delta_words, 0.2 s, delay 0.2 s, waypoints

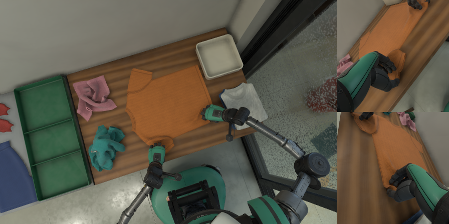R 209 1148 156, 1 100 -1, -95 1 30, 15, tips 15 32 124, 21 62 125, 4 62 125, -12 63 122, -28 65 109. L -33 1148 -18, 1 100 0, -9 0 -100, 24, tips 15 -27 124, 21 -66 125, 4 -66 125, -12 -67 122, -28 -69 109. Base. Camera 1164, 0 99 17, 100 0 0

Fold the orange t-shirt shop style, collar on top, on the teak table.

R right 2 down 2 tipaway 0 open 14t500491500i501511500m501510501r500508500l500508500 L left 1 down 1 open 1t500500500i500500500m500500500l500500500 B501500499
